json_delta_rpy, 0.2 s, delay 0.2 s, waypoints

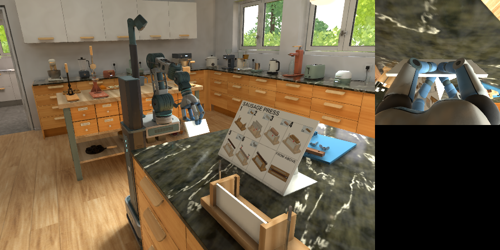R 60 -500 131, 6 -46 -88, 97 -18 16, 10, tips 0 -15 155, 15 0 156, 0 14 155, -14 0 155. Base. Camera -572 -1633 553, 43 84 -32, 88 -46 -3

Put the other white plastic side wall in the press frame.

{"arm": {"position": {"x": 0.1, "y": -0.1, "z": 0.3}, "grip": 0.00, "thumb": {"thumb_x": 0.0, "thumb_y": 17.7, "thumb_z": -10.5}, "index": {"index_x": -29.9, "index_y": 0.0, "index_z": -20.0}, "middle": {"middle_x": 2.0, "middle_y": -28.0, "middle_z": -19.0}, "ring": {"ring_x": 27.8, "ring_y": 0.0, "ring_z": -18.9}}, "base": {"forward": -95.8, "left": -1.9, "turn_left": 2.3}}
